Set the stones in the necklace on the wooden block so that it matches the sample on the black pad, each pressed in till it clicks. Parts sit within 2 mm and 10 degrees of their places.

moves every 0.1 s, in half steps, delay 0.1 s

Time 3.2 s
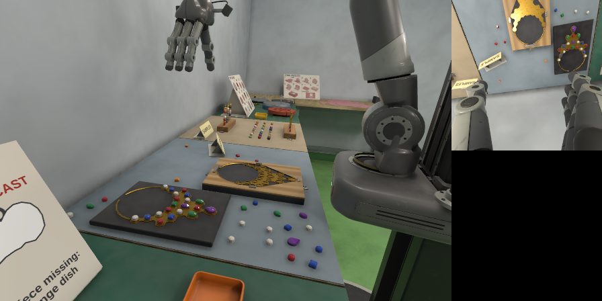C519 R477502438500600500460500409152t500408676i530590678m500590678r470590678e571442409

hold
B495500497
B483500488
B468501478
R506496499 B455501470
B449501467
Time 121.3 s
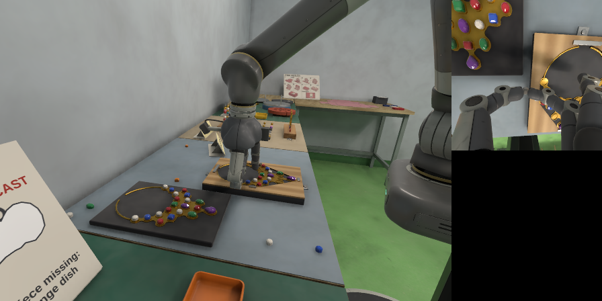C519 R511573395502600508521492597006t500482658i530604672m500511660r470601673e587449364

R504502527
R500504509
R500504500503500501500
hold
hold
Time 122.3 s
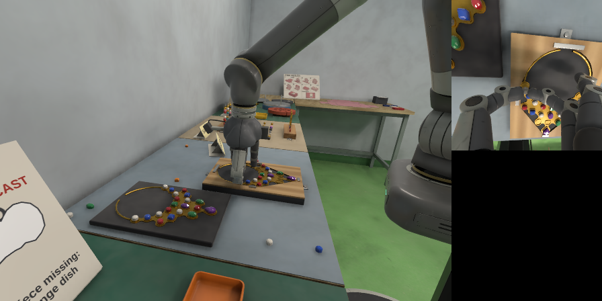C519 R511576403502600509519491598006t500482658i530600674m500511660r470600673e584450367

R502510499
R500508500
hold
hold
hold
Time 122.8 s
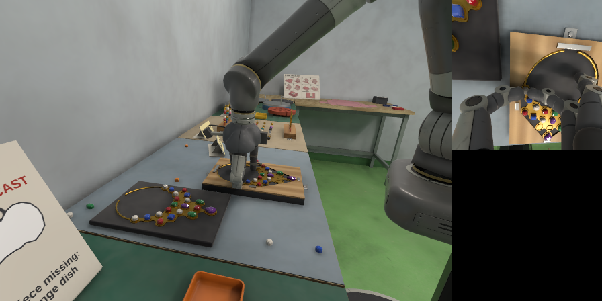C519 R511579403502600509519491598006t500482658i530600674m500511660r470600673e583450366

R500500500t500502499m500497498
Rt500500501m500499500
R500498500t500498500m500502500
R500496500499500498500t500497500m500503500
R502492504497500499500t500496500m500504500
R502490508496500500500t500499500i500510494m500505500r500510494
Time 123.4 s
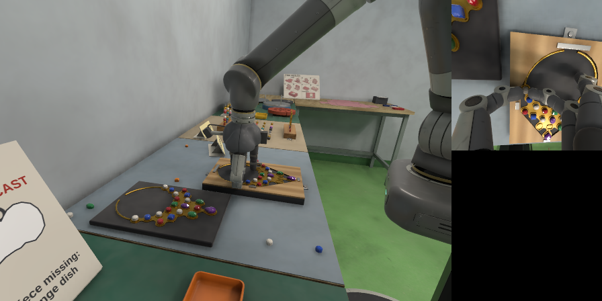C519 R511578403502600508519491598008t500481658i530600674m500513660r470600673e583450366

R504490514492500502500i500516490r500517490
R504492518488500503500i500518488m500502500r500519488
R503500516490500502500i500513490r500514490
R502508510494500501500i500509493r500508493
R501516502i500506495
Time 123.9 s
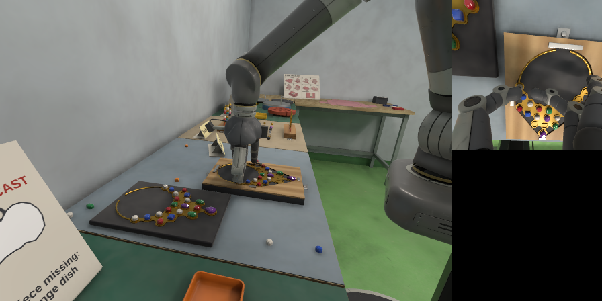C519 R512576406501600501519499598014t500480658i530618662m500517660r470620661e584449371

R500518500
R501518502t500500501
hold
Rt500499503
hold
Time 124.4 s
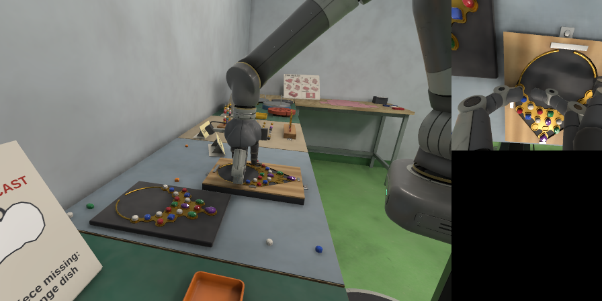C519 R512578406500600499518501598012t500482655i530624657m500517660r470624657e583449372

R502510504t500493504m500505499r500501500
R502502504t500489505i500501500m500507500
R502492504t500487505
R497480499t500488504m500504500
R491472495503500501500
R475480490503500505500t500501499
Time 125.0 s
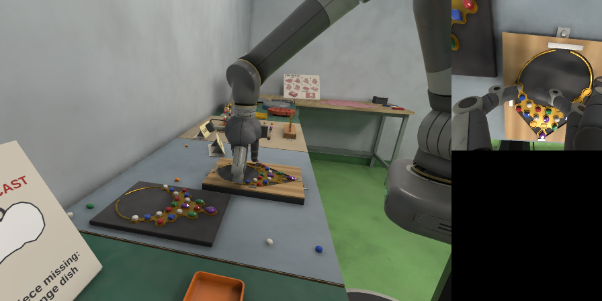C519 R512576407500600499519500598029t500471660i530625657m500524660r470625657e584449372

R455490484503500507500t500504498
R426498475505500511500
R405500467508500516500e466526470
R391502461509500518500e461532463
R380500457508500521500e457536465
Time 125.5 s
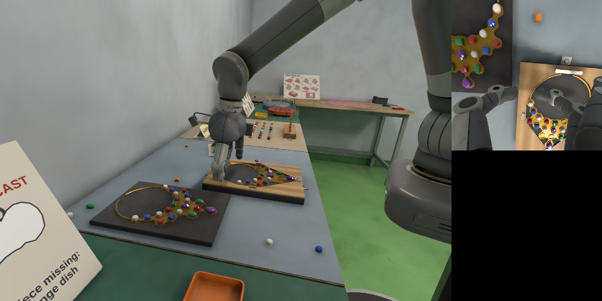C519 R493573400490599504519497598029t500472658i530625657m500525660r470625657e578454366

R378500456508500523500
R378500456509500524500
R376500457509498524500
R376500457509498524500
R376502457509500524500
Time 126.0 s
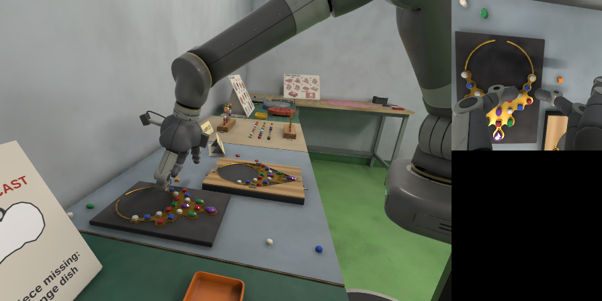C519 R462573388473596511519494598029t500473658i530625657m500525660r470625657e567464358

R378500456509500524500
R384500460507498523500
R397502465506498522500
R420510476506498517500
R443518483504498514500
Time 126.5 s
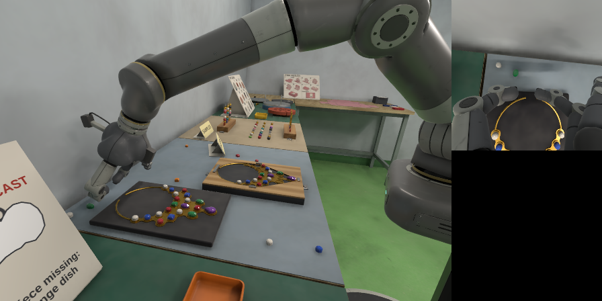C519 R428573375455587518520490598029t500473658i530625657m500525660r470625657e553486351

R467520491
R484516499
R496510500
R500502500501500502500
hold
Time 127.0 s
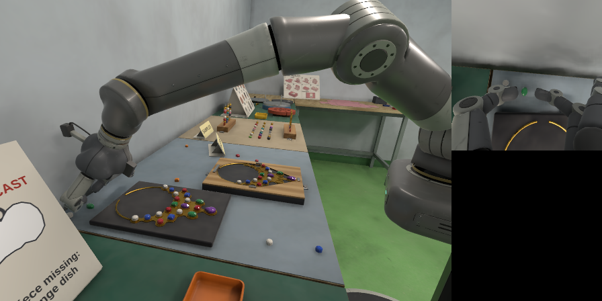C519 R422578373451585519520490598029t500473658i530625657m500525660r470624657e550491350

hold
R501510502t500503500m500496500
R502520504501498502500t500504500m500495500
R501524502t500504500m500495500
R501520502t500504499m500495500
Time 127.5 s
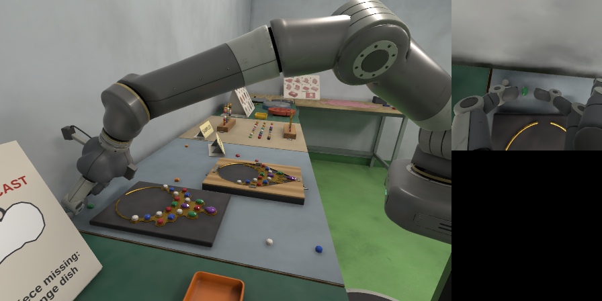C519 R422580374450584519519490598023t500475658i530625657m500521660r470624657e550492350

R500514500t500504499m500495500
R500510500m500495500
Rt500503500m500495500
Rt500503500m500495500
Rt500504500m500495500
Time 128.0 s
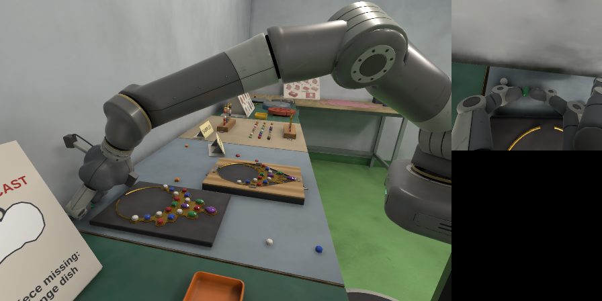C519 R422583373450584519519490598013t500479658i530625657m500515660r470624657e550493350

Rt500504500m500495500
Rt500504500m500495500
Rt500500499m500498499
R501498502t500502498i500496503m500495496r500497503
R504490503t500501498i500493506m500496496r500493506
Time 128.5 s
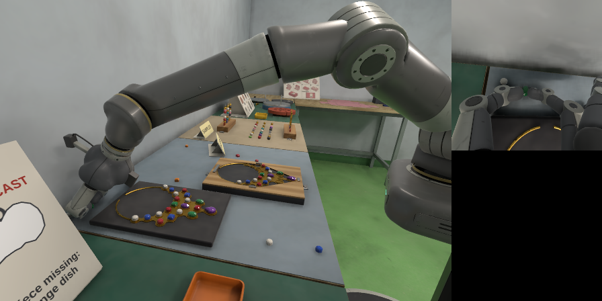C519 R422583373450584519519490598006t500482658i530625657m500511661r470624657e550493350

R508476507499500498500i500493506m500497498
R522464523497502495500t500502499i500492506m500498499
R538460542497502488500r500496503
R558464561496502482500i500496503r500496503
R573474576494502478500i500497502
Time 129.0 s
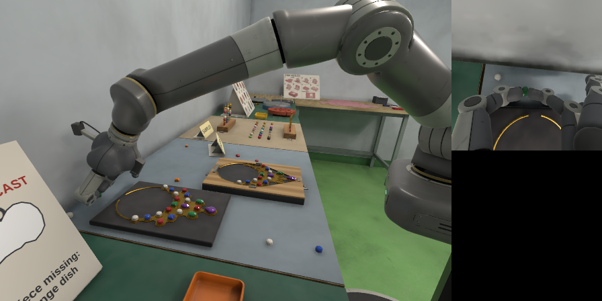C519 R428575380455587518519490598006t500481658i530614666m500511660r470617664e553483355

R582486585494502474500t500503499i500496502m500496498r500496502
R587494590493502472500i500496503r500496502
R587500590493502472500i500495503m500495498r500495503
R585500590493504472500t500504499i500494504r500493505
R585500590493504472500t500504498r500493504
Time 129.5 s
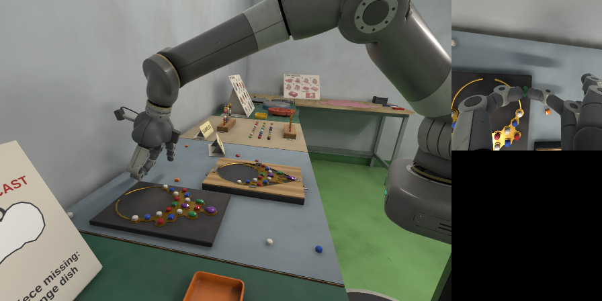C519 R449573402474595514519491598006t500481658i530609669m500511660r470611667e556474365

R586502588493502472500i500494503r500492504
R578506580493502477500m500494497r500495503
R566514569494502478500
R545530549497502484500
R527538529499502489500i500499501r500498501
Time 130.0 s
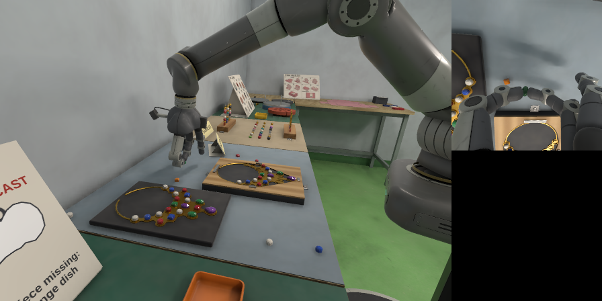C519 R470574424496599509519492598006t500481658i530601673m500511661r470602673e557472378

R514536511499500494500t500503498m500495497r500499500
R504528505t500502499i500503499m500496498r500502498
R501516502i500506497r500506497
Ri500507496r500507496
Ri500506496r500506497
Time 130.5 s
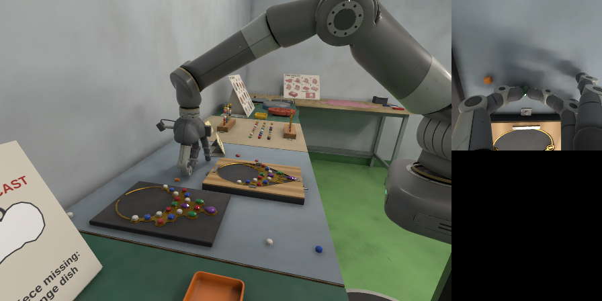C519 R474582429501600509519491598006t500481658i530605672m500511661r470605671e554475380

hold
Rm500497499
R500500500t500501500i500499501m500499500r500499501
Rt500499500i500498502m500501500r500498501
R500492500500504500500t500497500m500502500
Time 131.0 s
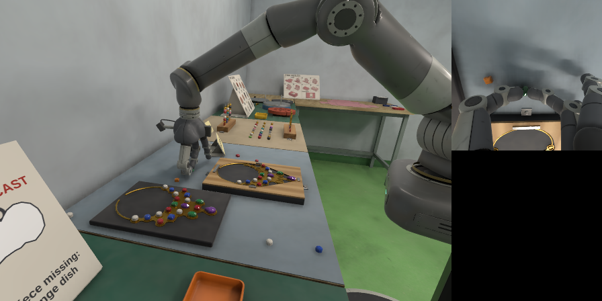C519 R474582429501600509519491598006t500481658i530609669m500511661r470609669e554475380

R502484499500508500500t500496500m500504500
R504480498500512500500t500491500i500506495m500512500r500507495
R504482500499516498500i500510493m500512500r500512492
R503490501499516498500t500495499i500512491m500509499r500513491
R504498498500514500500i500511491r500510492
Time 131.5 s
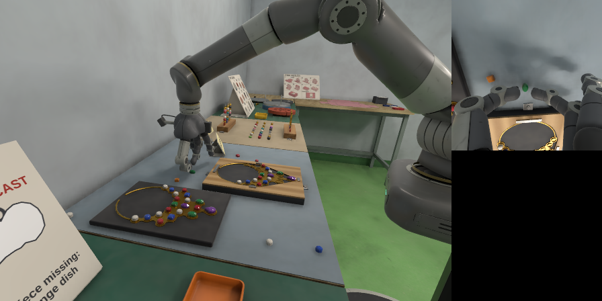C519 R475578428502600508530491595025t500474658i530615665m500522661r470615664e555474379

R504500498500510500500i500507494r500506495
Ri500505495m500501500r500504496
Rt500500501
hold
R500500500i500501499r500501499
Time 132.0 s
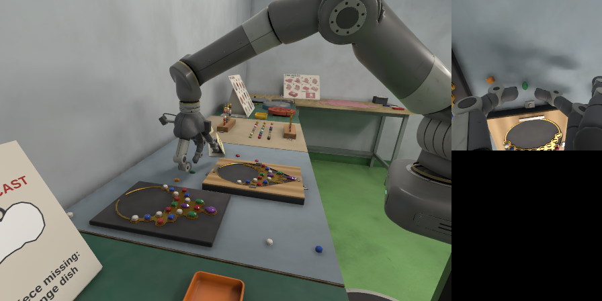C519 R475578428503600508535491593029t500472657i530623658m500524660r470623658e555475378

hold
R500502500t500505500i500501500m500496500
R502510499500488500500m500495500
R504518498499480498500t500505500
R504520500499486498500t500504500m500495500
R501520502500494500500m500495500
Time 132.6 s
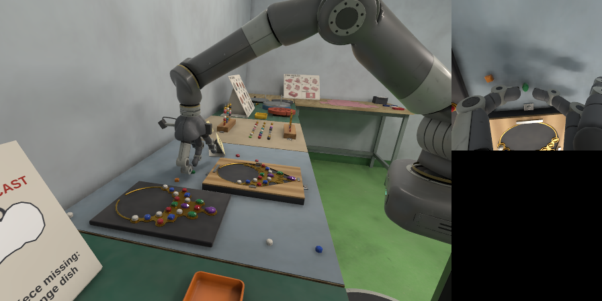C519 R475581428503600508526491596019t500477658i530625657m500520660r470624657e554475379

R500516500t500503500m500495500
R500510500t500504500m500495500
Rm500495500
Rt500504500m500495500
Rt500504499m500495500
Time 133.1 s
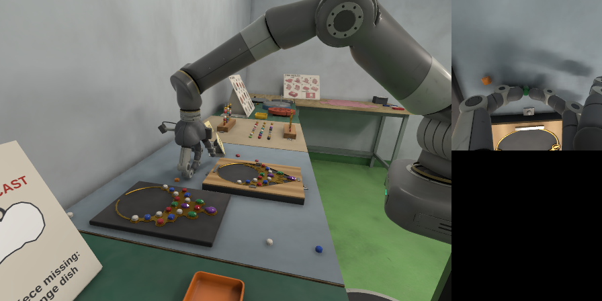C519 R475584428502600508525492596008t500482658i530625657m500513660r470624657e554476379

Rt500500499m500498499
Rt500502498i500496503m500496497r500496504
Ri500492507r500493506
R502498499t500504498i500492506m500495497r500493506
R504488498i500492506m500495498r500492506
R508476498i500492506r500492506
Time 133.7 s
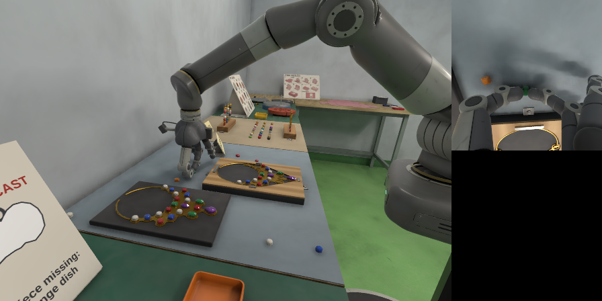C519 R476584428503600508525491596007t500482658i530617664m500512660r470618663e554476379

R527464492i500492505r500492506
R548458484i500492505r500492505
R572460475i500494504r500492505e556440469
R592470470i500493504
R603484465501498497500r500494503
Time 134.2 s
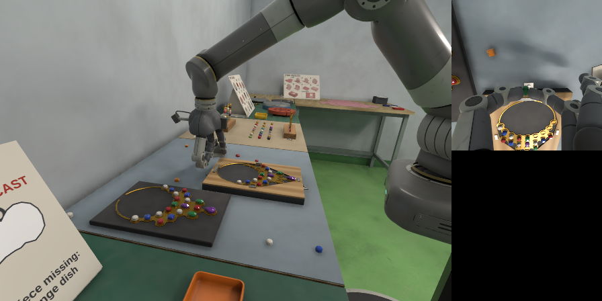C519 R492574423502600508525492596006t500482658i530605671m500512660r470605671e567461374

R607494465
R607500465
R607500465
R607500465499498498500
R605500466
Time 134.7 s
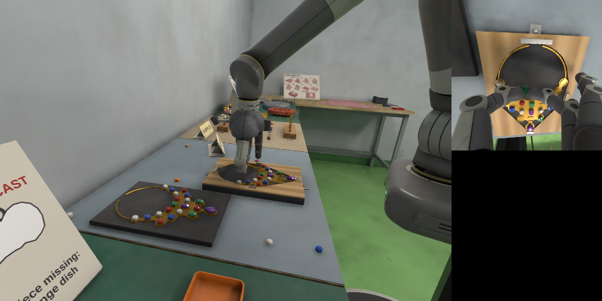C519 R518573415502600509524491597006t500482658i530601673m500512660r470601673e586448371

R596500468
R582502472
R557502480
R532502489
R514504496
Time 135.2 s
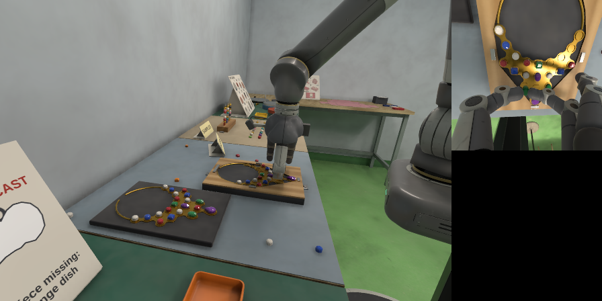C519 R541573408502600508523491597006t500482658i530601673m500512660r470601673e608439376

R504506498
hold
hold
hold
R501508502
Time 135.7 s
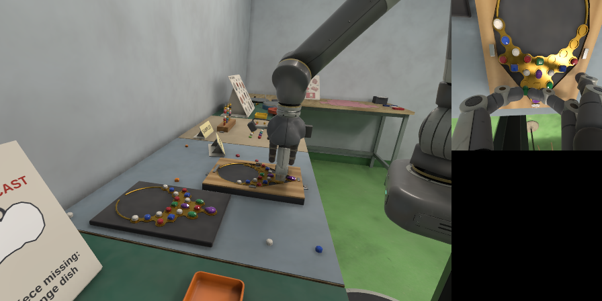C519 R541574408502600508523491597006t500482658i530601673m500512660r470601673e608439375

R499518503500502500500
R500520500
R500516500
R500510500501500502500
R500506500
